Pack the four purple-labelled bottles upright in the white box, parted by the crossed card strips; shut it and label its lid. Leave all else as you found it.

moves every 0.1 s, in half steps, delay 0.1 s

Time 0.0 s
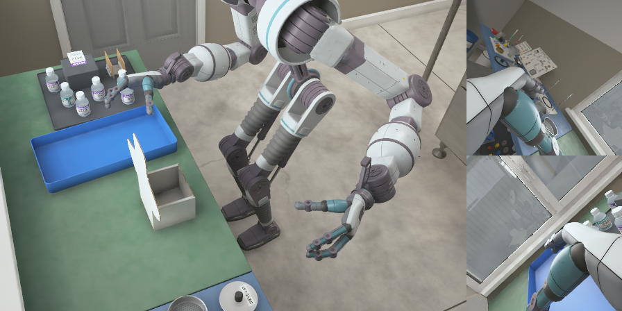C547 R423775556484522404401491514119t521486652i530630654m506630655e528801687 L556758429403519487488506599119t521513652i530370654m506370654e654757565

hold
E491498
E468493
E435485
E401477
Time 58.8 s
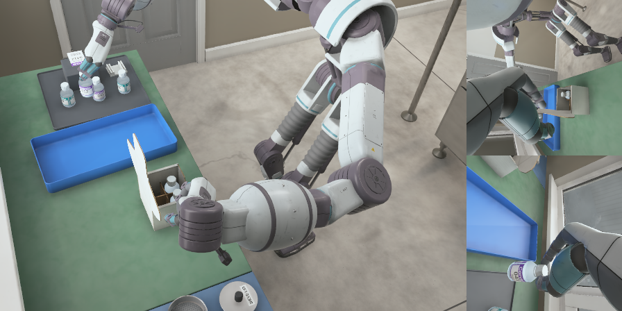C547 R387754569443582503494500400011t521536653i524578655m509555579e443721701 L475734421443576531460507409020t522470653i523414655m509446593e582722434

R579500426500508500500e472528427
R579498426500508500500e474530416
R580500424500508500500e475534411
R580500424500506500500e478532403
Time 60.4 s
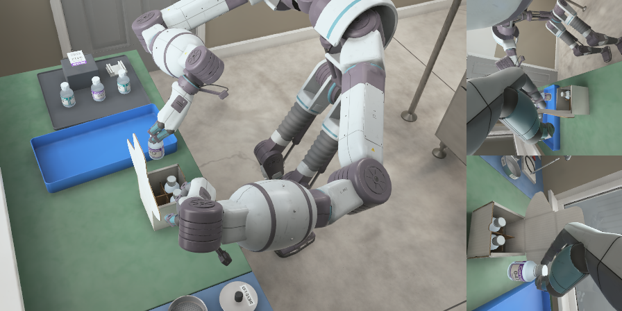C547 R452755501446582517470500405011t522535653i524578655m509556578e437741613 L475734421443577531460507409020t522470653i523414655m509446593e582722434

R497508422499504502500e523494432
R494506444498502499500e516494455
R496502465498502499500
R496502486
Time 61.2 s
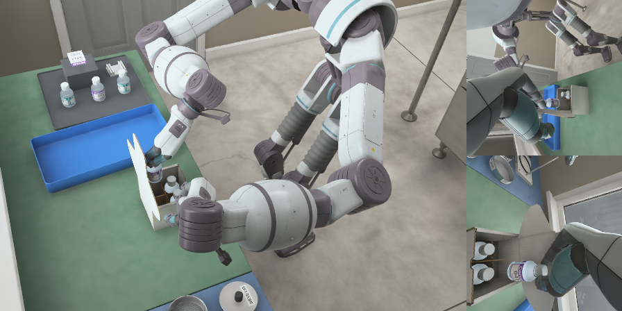C547 R452757483446582520466500406011t522535653i524578655m509556578e443740596 L475734421443576531460507409020t522470653i523414655m509446593e582722434

R494520492501500504500
R495538494
R496552499
R497560501
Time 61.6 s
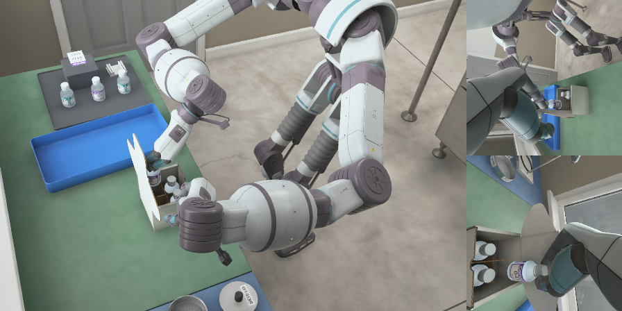C547 R451761481445581520466500406011t522535653i524578655m509556578e443741596 L475734421443576531460507409020t522470653i523414655m509446593e582722434

R500560500
R503556499e507520511
R505554497
R503548497
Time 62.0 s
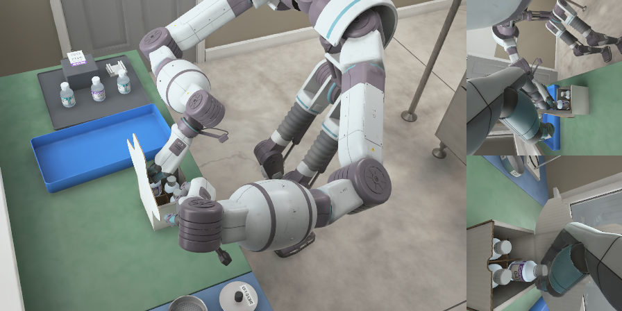C547 R451774482445581520466500406011t522535653i524578655m509556578e446747598 L475734421443576531460507409020t522470653i523414655m509446593e582722434

R504546499
R504534501
R500522500t503510498i501491498
R500514500t501503499i500497499
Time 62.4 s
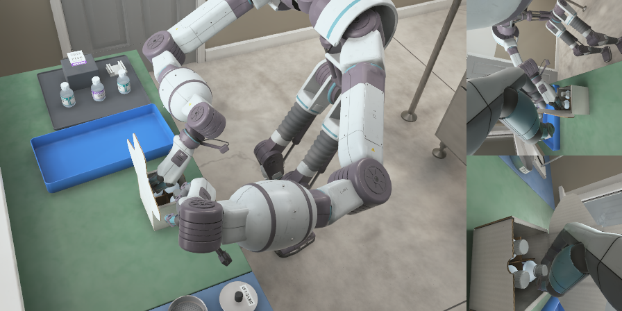C547 R452784481445581520466500406011t522535653i524578655m509556578e448751599 L475734421443576531460507409020t522470653i523414655m509446593e582722434

R500510500t499500500i500500499
Rt499499500i500501500
Rt500499500
R500500500t500499500
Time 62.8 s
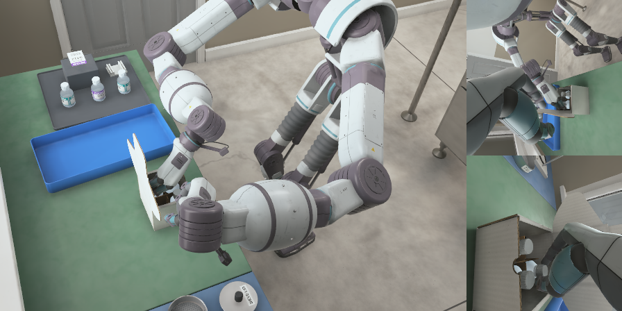C547 R452786481445581520466500406013t521534653i524580655m509556578e448752600 L475734421443576531460507409020t522470653i523414655m509446593e582722434

Rt500497500i500502500
hold
R500498500
R500492500t501501500i500501500m500500502
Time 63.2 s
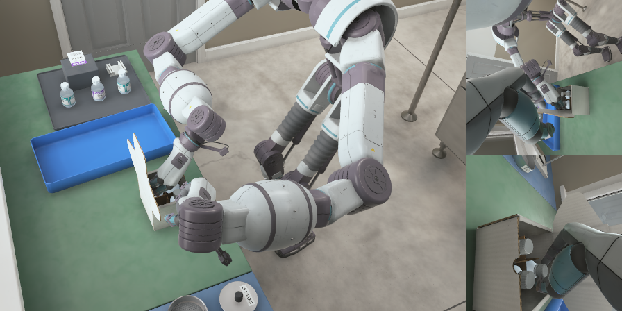C547 R452786481445581520466500406017t521532653i524582655m509556578e448753600 L475734421443576531460507409020t522470653i523414655m509446593e582722434

R502468501t500501500i499502500m500499507e491482495
R505446506i499502500m500498509e487474494
R507434525500494500500t500496500i499505499m500498509e479474512
R507438550500488500500t500494500i499506499m500500506e471478541
